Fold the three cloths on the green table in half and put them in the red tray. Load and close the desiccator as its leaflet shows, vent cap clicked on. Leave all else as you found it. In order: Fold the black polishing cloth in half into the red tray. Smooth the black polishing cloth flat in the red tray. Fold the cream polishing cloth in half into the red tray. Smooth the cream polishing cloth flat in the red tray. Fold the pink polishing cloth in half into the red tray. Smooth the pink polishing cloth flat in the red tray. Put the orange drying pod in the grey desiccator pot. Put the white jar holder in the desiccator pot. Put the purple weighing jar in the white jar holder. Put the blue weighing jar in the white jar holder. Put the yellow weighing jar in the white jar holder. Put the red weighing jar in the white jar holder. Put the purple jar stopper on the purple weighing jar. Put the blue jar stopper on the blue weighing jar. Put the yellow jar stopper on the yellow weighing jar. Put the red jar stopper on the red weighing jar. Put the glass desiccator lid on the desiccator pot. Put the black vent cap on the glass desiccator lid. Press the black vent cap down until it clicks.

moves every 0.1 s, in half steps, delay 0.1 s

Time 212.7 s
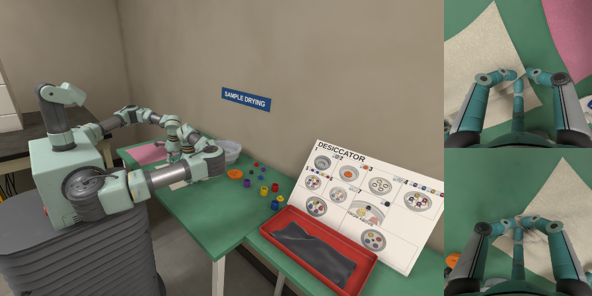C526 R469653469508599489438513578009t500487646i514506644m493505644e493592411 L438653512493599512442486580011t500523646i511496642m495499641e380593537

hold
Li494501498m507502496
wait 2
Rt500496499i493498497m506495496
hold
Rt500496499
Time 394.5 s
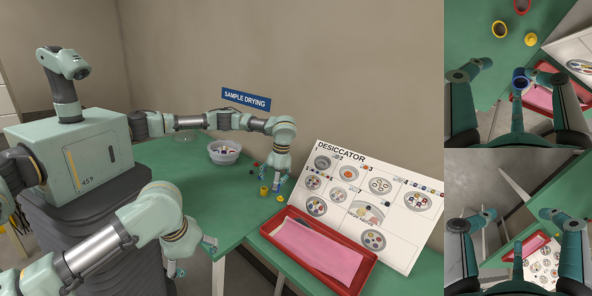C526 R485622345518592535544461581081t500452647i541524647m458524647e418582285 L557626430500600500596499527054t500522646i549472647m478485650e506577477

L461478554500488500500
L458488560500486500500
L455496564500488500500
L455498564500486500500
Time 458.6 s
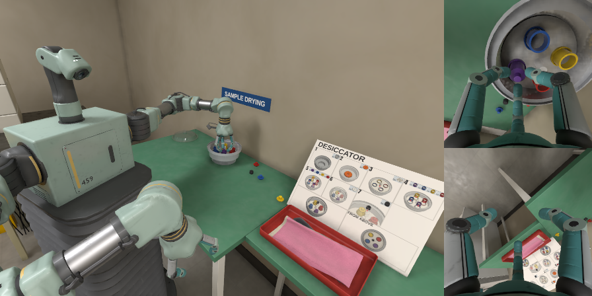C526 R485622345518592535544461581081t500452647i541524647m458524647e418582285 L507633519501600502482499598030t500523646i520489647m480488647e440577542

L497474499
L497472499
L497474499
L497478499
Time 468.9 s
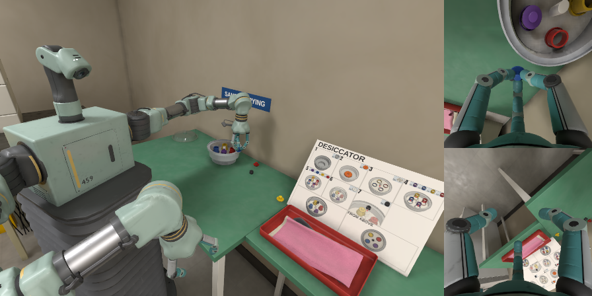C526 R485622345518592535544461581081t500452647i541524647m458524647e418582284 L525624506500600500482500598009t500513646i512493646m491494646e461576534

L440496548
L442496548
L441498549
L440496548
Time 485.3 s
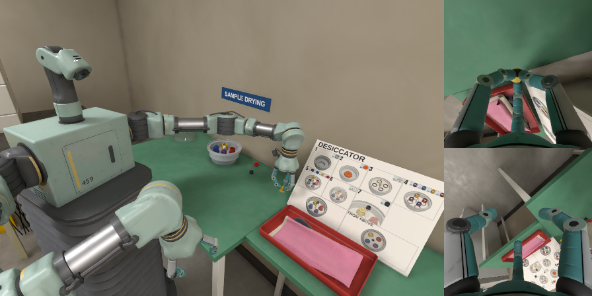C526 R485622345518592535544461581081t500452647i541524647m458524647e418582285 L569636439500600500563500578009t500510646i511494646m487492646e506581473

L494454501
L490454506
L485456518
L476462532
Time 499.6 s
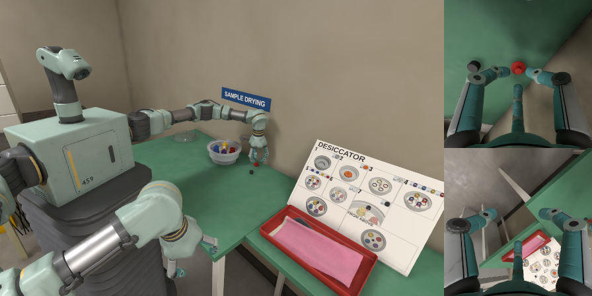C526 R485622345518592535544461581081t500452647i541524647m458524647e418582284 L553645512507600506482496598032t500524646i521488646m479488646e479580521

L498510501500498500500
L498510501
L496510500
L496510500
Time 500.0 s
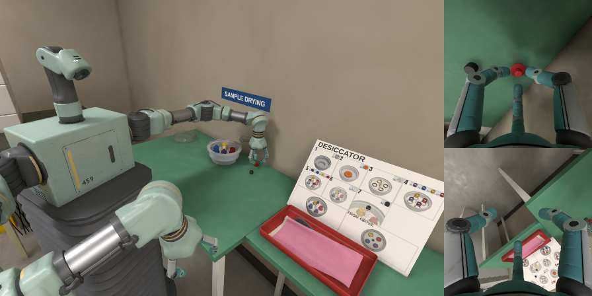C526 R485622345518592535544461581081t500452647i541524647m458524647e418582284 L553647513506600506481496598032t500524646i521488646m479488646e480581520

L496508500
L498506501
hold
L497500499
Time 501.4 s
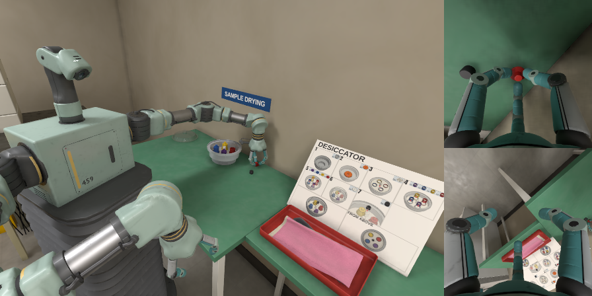C526 R485622345518592535544461581081t500452647i541524647m458524647e418582284 L553650513506600506481496598021t500518646i517490646m484491646e480582520

Lt500496500m504502500
Lt500496500i496502500m504502500
Lt500498500i501500500m502501500
Lt500498499i496503498m504502498
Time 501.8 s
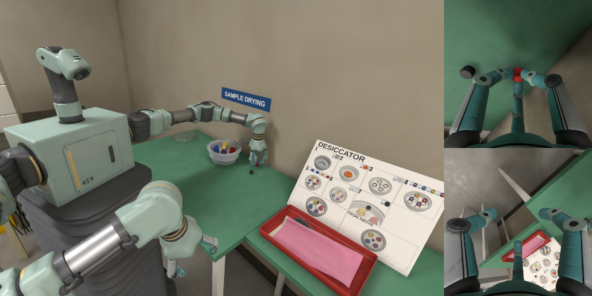C526 R485622345518592535544461581081t500452647i541524647m458524647e418582284 L553650513506600506481496598014t500514647i514492647m487492647e480582520

Lt500495497i492505495m508505495
Lm507505496
hold
Lm505504497
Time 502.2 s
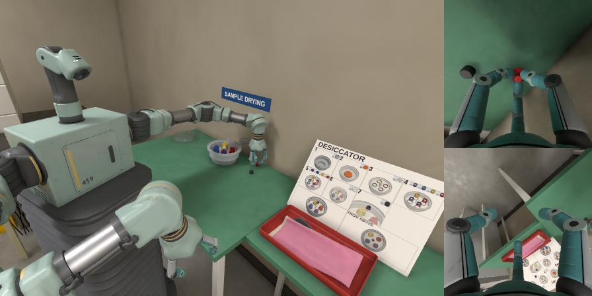C526 R485622345518592535544461581081t500452647i541524647m458524647e418582284 L553650513506600506481496598013t500513646i514492646m488493646e480582520

hold
Li492504496m506504497
Lt500495498i497501499
hold
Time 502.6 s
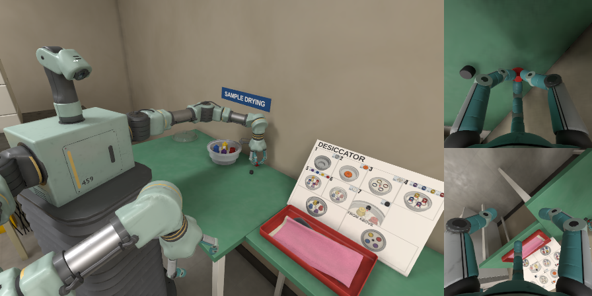C526 R485622345518592535544461581081t500452647i541524647m458524647e418582284 L553650513506600506481496598010t500513646i511494644m489493646e480582520

hold
L497492499
L497488499i497502499m505506497
L497480499
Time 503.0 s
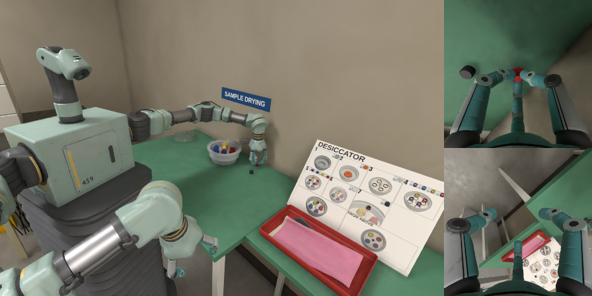C526 R485622345518592535544461581081t500452647i541524647m458524647e418582284 L553650513506600506481496598010t500513646i511494645m489492646e480582520

L497474499
L497464499
L497458499
L496454497
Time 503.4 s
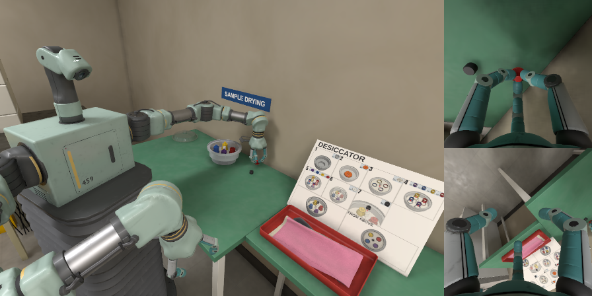C526 R485622345518592535544461581081t500452647i541524647m458524647e418582284 L553646513507600506481496598010t500513646i511494645m489493646e479581520

L496452497
L496452497m504507497
L497452499
L497454499
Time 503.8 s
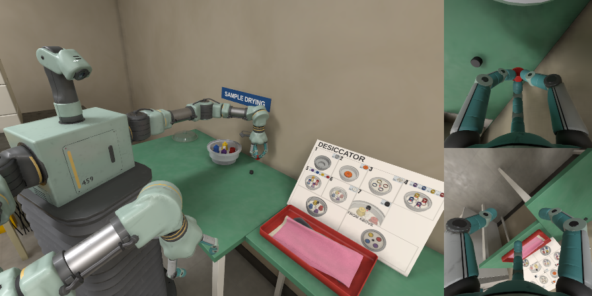C526 R485622345518592535544461581081t500452647i541524647m458524647e418582284 L553639513506600506481496598010t500513646i511494645m489493646e479579521

L496454500
L494454501
L489454501
L481458506500506500500
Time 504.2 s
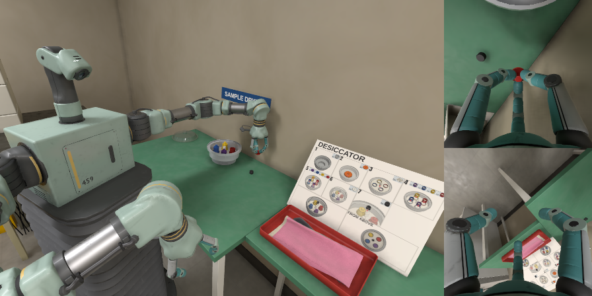C526 R485622345518592535544461581081t500452647i541524647m458524647e418582284 L553631513507600506481496598010t500513646i511494645m488494646e479577521

L470464512500512500500t500494497
L457474517500520500500
L446484523501524502500
L438492525501526502500
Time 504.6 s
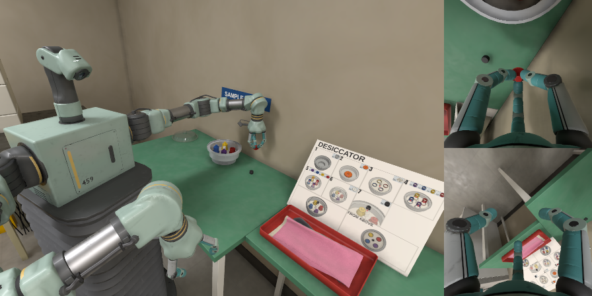C526 R485622345518592535544461581081t500452647i541524647m458524647e418582284 L549625515507600505487496599010t500513646i511494645m488494646e475576524

L437494526499526503500
L437494526498526501500
L437494526498528501500
L437496526500528500500e448512529
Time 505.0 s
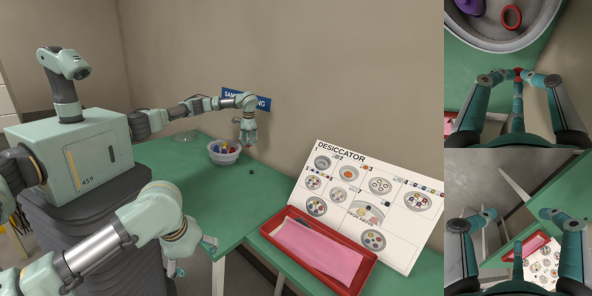C526 R485622345518592535544461581081t500452647i541524647m458524647e418582284 L538624520507600504504496600010t500513646i511494645m488494646e466577531

L437496526499528503500i499502499e448514527
L439496527499528503500e451514523
Re502500503 L441494526499526503500e454512521
L450498521501522502500
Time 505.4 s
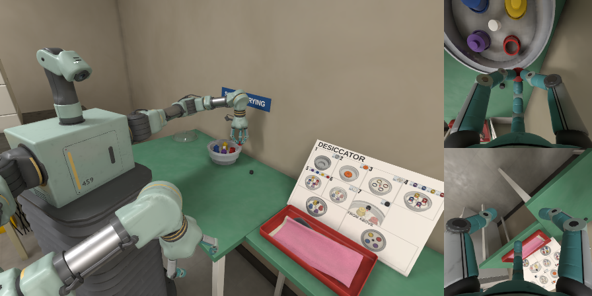C526 R485622345518592535544461581081t500452647i541524647m458524647e418583284 L528624525506600502521496598010t500513646i511494645m488494646e456580536

L460502515501518502500
L475508509
L484512504
L492512502
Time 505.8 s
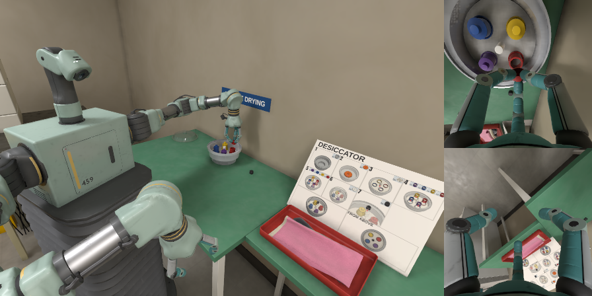C526 R485622345518592535544461581081t500452647i541524647m458524647e418583285 L520625528506600502533496594010t500513646i512494645m488494646e449581539

L494510501
L496506500
L497504499
hold
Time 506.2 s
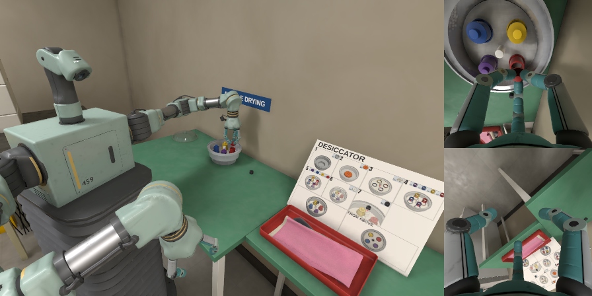C526 R485622345518592535544461581081t500452647i541524647m458524647e418583285 L520627529506600502533496594010t500513646i512494645m488494646e448582540

hold
hold
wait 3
L497500499
L497502499498500501500
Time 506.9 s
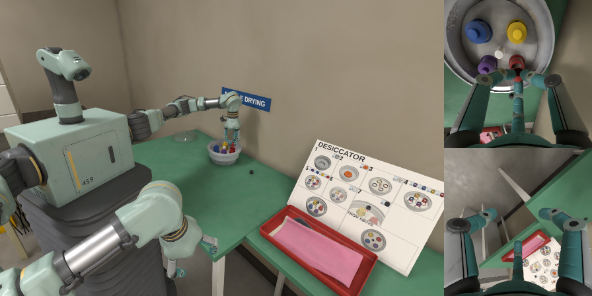C526 R485622345518592535544461581081t500452647i541524647m458524647e418583285 L520628529506600502533496594010t500513646i512494645m488494646e448582540

L497504499
L497504499498500501500
L497504499t499494497m506504497
L497504499498500501500
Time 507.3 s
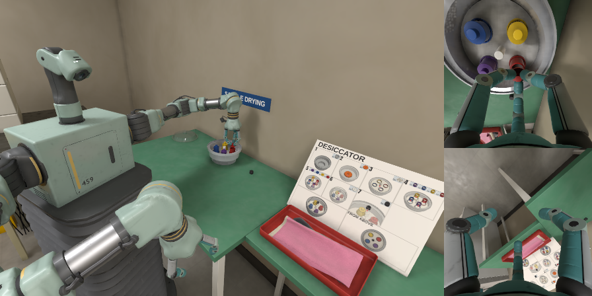C526 R485622345518592535544461581081t500452647i541524647m458524647e418583285 L520629529505600501533497594010t500513646i512494645m488494646e448582540

L497504499
L497506499499500503500
L497506499499500503500
L497506499
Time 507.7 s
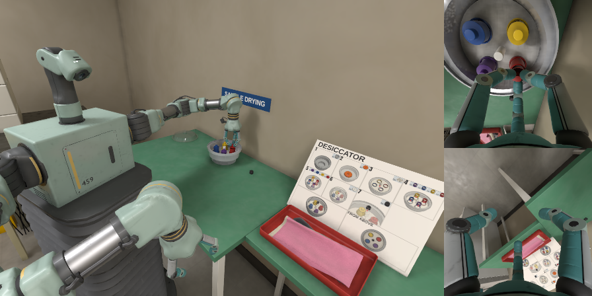C526 R485622345518592535544461581081t500452647i541524647m458524647e418583285 L520630529504600500533498594010t500512646i512494645m489494646e448582539

L499504498498500501500
L499502498
L497500499
hold
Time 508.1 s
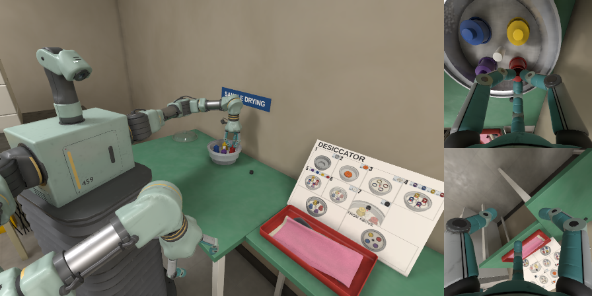C526 R485622345518592535544461581081t500452647i541524647m458524647e418583285 L520632529503600500533499594010t500512646i512494645m489494646e449582539

hold
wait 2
L497498499
hold
L497500499
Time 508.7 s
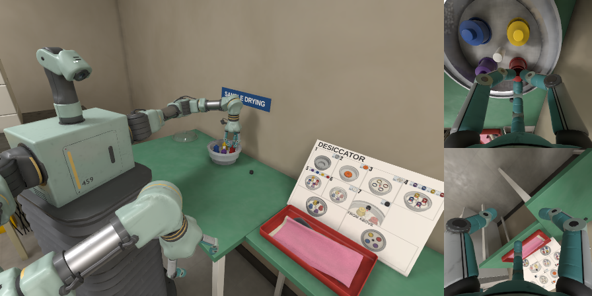C526 R485622345518592535544461581081t500452647i541524647m458524647e418583285 L520632529503600500533499594010t500512646i512494645m489494646e449582539

L497502499
L497502499
L497502499t499494497m504506497
L497502499
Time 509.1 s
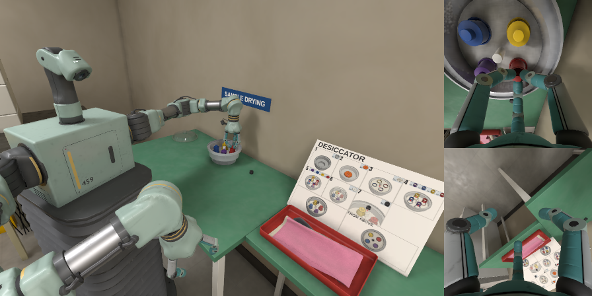C526 R485622345518592535544461581081t500452647i541524647m458524647e418583285 L520633529503600500533500594010t500512646i512494645m489494646e449582539

L497502499
L497502499t499494497i497502498m505506496
L497496499t499494497i495503497m507507495
Lt499494497m507507496
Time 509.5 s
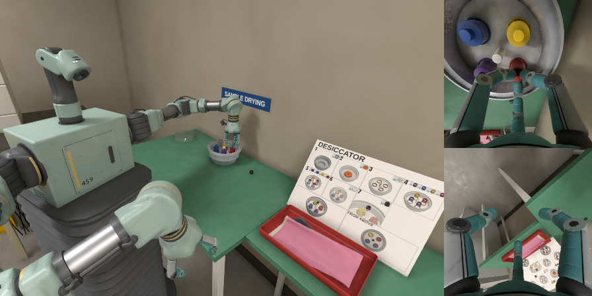C526 R485622345519592535544461581081t500452647i541524647m458524647e418583285 L520633529503600500533499594009t500512645i512494645m489494646e449582539

Lt499494497i495503498
Lt499493497
hold
hold
Lt500496498i497502499m504504498
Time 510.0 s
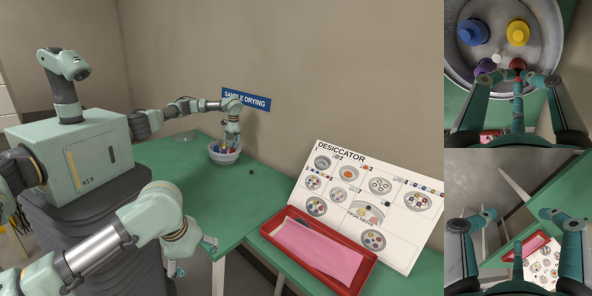C526 R485622345518592535544461581081t500452647i541524647m458524647e418583285 L520633529503600500533499594009t500512646i512494645m489494646e449582539

Lt500499500i499500500m501500500
Lt500501500i501499500m499499500
Lt500503500i502499500m498499500
Lt500504500i504498500m497499500
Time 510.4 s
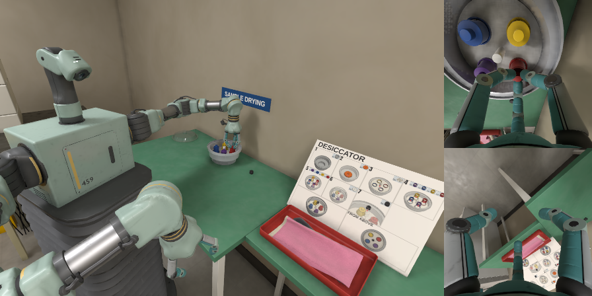C526 R485622345518592535544461581081t500452647i541524647m458524647e418583285 L520633529503600500533499594011t500513646i512494646m488493646e449582539

Lt500507500i505497500m494497500
Lm493496500
Lt500504500i504497501m493495500
Li503497501m497498500
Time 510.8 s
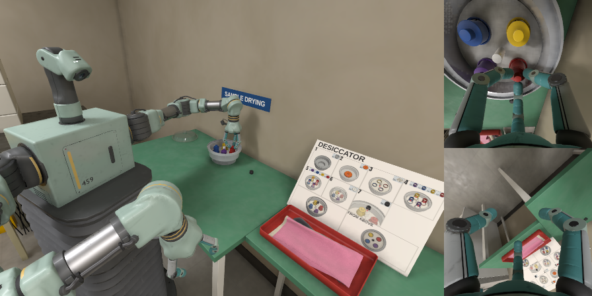C526 R485622345518592535544461581081t500452647i541524647m458524647e418583285 L520633529503600500533499594022t500520646i516492645m483491646e449582539

Lt500501500
hold
Lm501500501
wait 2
Lt500504501i502499501m498499500
L497492499
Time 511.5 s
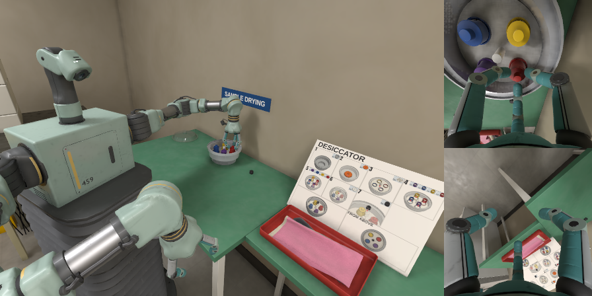C526 R485622345518592535544461581081t500452647i541524647m458524647e418583285 L520633529503600500533499594028t500522646i519489646m481489647e449582539

L497488499i502499500
L497484499t500501500
L497480499
L497474499
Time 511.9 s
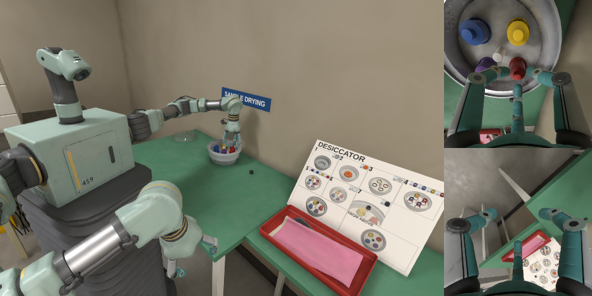C526 R485622345518592535544461581081t500452647i541524647m458524647e418583285 L520632529503600500533499594033t500525647i521488646m479488647e449582539

L497472499
L496472500501500502500
L492474502
L489474504
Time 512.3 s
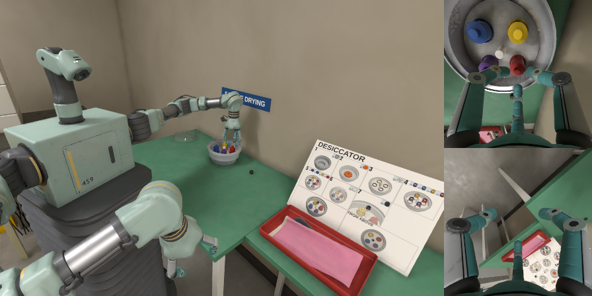C526 R485622345518592535544461581081t500452647i541524647m458524647e418583285 L520627529502600500533499594034t500525647i521488646m479488647e449581539

L478476510500498500500
L468478513500496500500
L460482515499494503500
L459486516499494503500
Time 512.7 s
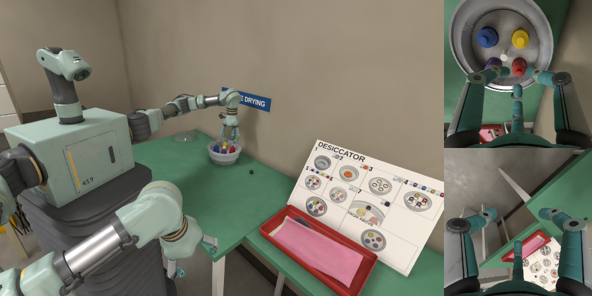C526 R485622345518592535544461581081t500452647i541524647m458524647e418583285 L516624531502600500531500595034t500525647i521488646m479488647e447580540

L458488519
L458490519501496502500
L458490519501494502500e470502508
L459490516501494502500e472502504
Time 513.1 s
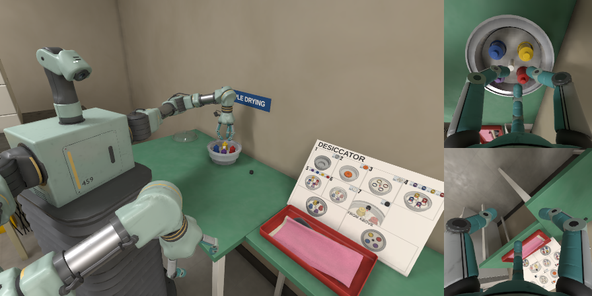C526 R485622345518592535544461581081t500452647i541524647m458524647e418583285 L509622534501600500529500596034t500525647i521488646m479488647e441579542

L463490516e475504505
L470490512501496502500
L478492510
L485494506
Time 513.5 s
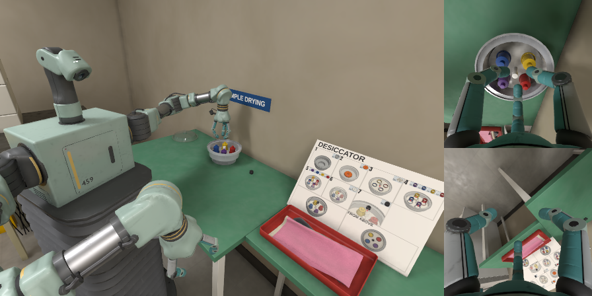C526 R485622345519592535544461581081t500452647i541524647m458524647e418583285 L503621537500600500526500597034t500525647i521488646m479488647e436580543

hold
hold
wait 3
L492498502t500508500i507496500m493496500
L488498507500498500500t500509500i508495500m492495500
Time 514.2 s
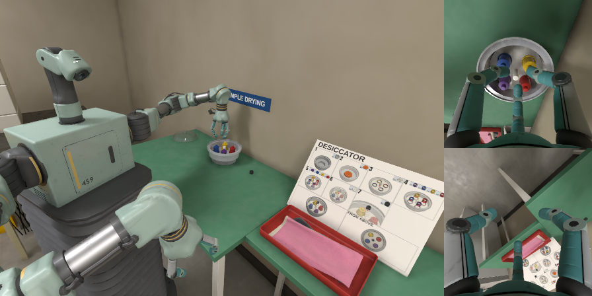C526 R485622345518592535544461581081t500452647i541524647m458524647e418583285 L502621538499600501525500597034t500525647i521488646m479487647e434579543

L478498519500496500500m493496500
L470498528500494500500
L457500542499492498500
L448500550499490498500
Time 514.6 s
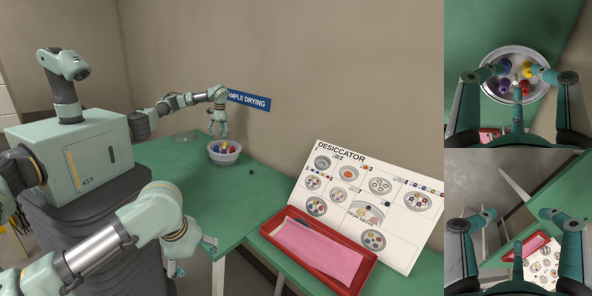C526 R485622345518592535544461581081t500452647i541524647m458524647e418583285 L499621541499600500523500597051t500534647i529483646m471483647e432579544

L442500556500488500500
L442500556500488500500
L443502557500486500500
L443502557500488500500
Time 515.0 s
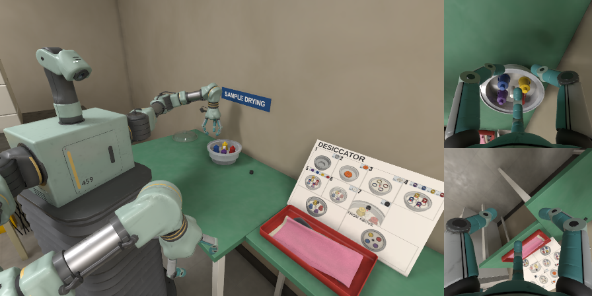C526 R485622345519592535544461581081t500452647i541524647m458524647e418583285 L489622552500600500516500599052t500534647i529483646m471483647e422579545

L443502557500488500500
L443500557500488500500e463504500
L441500558500488500500
L441500558500488500500
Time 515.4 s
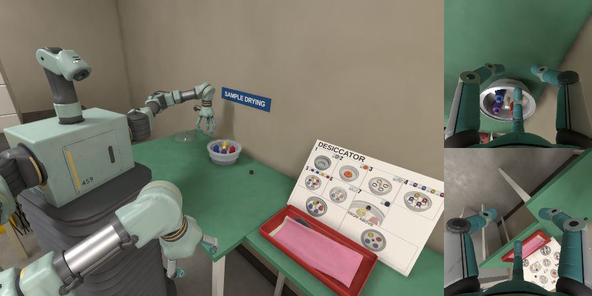C526 R485622345518592535544461581081t500452647i541524647m458524647e418583285 L480622562500600500508500600052t500534647i529483646m471483647e414578545

L442502556500488500500
L442502556500488500500
L443500557502488499500
L441500558500488500500
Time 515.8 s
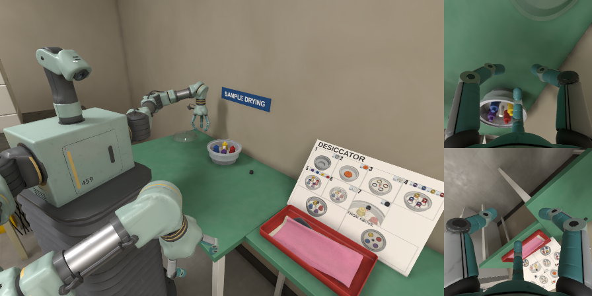C526 R485622345518592535544461581081t500452647i541524647m458524647e418583285 L470623573500600499501501600052t500534647i529483646m471483647e408578545

L443500557500488500500
L443502557500486500500e487502498
L443502557502486499500
L443502557502488499500
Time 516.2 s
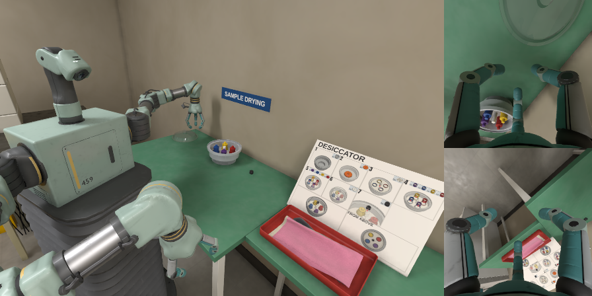C526 R485622345518592535544461581081t500452647i541524647m458524647e418583285 L460624583500600499493501600052t500534647i529483646m471483647e404577544

L441500558500488500500
L442502556501488502500
L447506553501488502500
L453512547502490499500
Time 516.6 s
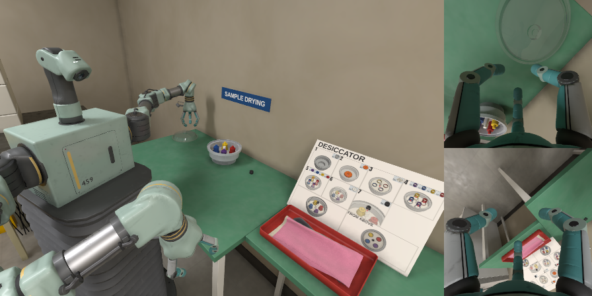C526 R485622345518592535544461581081t500452647i541524647m458524647e418583285 L450625594500600499485501599052t500534647i529483646m471483647e403576544

L463516537
L471518526500498500500
L478518519
L482518517
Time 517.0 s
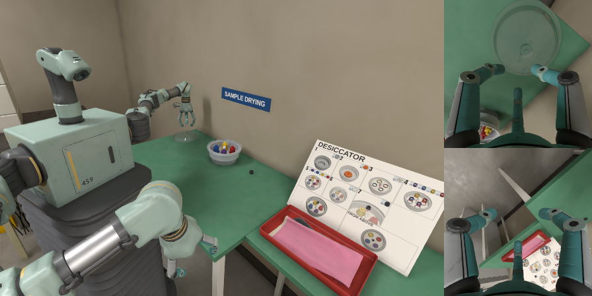C526 R485622345518592535544461581081t500452647i541524647m458524647e418583285 L444628600500600499482501598052t500534647i529483646m471483647e403577544

L482518517
L484520516
L483520514
L484520513
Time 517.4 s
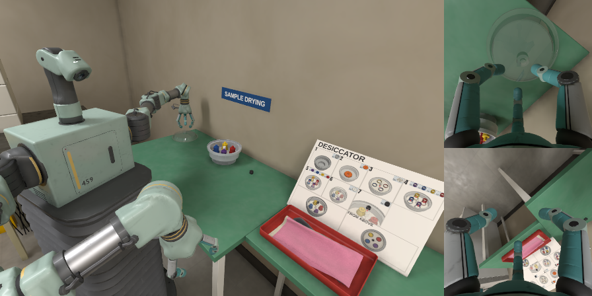C526 R485622345518592535544461581081t500452647i541524647m458524647e418583285 L442632604500600499482501598052t500534647i529483646m471483647e405578544

L484518513
L488514511
L491510508
L493504504
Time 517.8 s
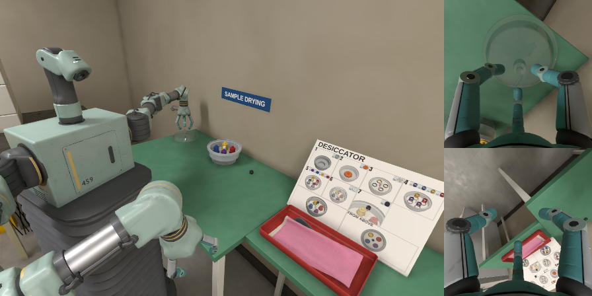C526 R485622345518592535544461581081t500452647i541524647m458524647e418583285 L440636606500600499482501598052t500534647i529483646m471483647e407580544

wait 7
L499498498
hold
hold
L497500499t500497499i498502499m503502499
L497504499t500492498i491506497m510506497
